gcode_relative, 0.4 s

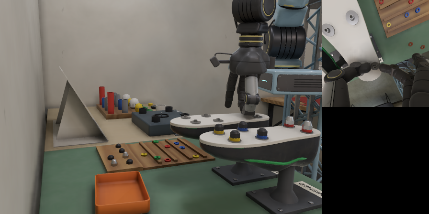R 314 417 169, 0 -5 -100, -7 -100 5, 20, tips 0 -23 157, 30 106 171, 0 20 160, -30 105 171. Camera 526 1162 316, 2 -98 -18, -100 -3 1

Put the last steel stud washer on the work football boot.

G91 G1 X1.9 Y-1.1 Z6.3 A0.0 B0.0 C1.5 S25.9
M100 (thumb) 0.0 -1.0 0.0
